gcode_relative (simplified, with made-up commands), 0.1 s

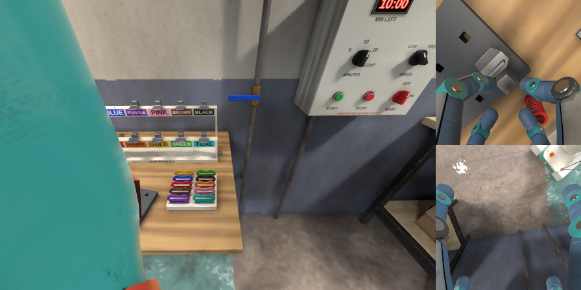R 537 -218 520, 0 0 -100, 0 100 0, 126, tips 0 -73 123, 72 0 123, 0 72 123, -72 0 123. L -18 649 76, -1 2 -100, -69 72 2, 35, tips 0 24 123, 25 0 123, 0 -25 123, -25 0 123. Base. Head 55 35. Camera 126 72 455, 47 67 -57, 82 -57 0

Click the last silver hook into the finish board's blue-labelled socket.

T2 G91 G1 X-1.3 Y-0.1 Z-1.4 A0.0 B0.0 C0.0 S35.7
